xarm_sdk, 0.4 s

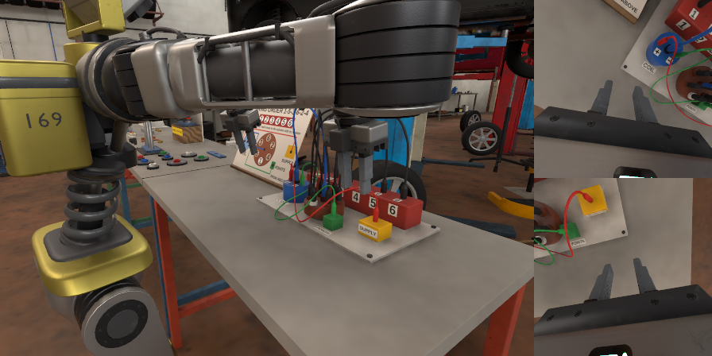R 367 -336 177, 14 -3 -99, -16 -99 1, 35. L 435 80 178, 30 6 -95, 19 -98 0, 35. Base. Camera -126 -638 355, 64 72 -28, 75 -67 -1
right.set_servo_cartesian([366.9, -336.2, 177.0, 179.7, -8.2, -9.1])
right.set_gripper_position(271)
left.set_servo_cartesian([434.6, 80.1, 177.6, 179.9, -17.9, 11.0])
left.set_gripper_position(270)
base.move(0.0, 0.0, 0.0)

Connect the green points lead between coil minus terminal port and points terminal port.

finish()
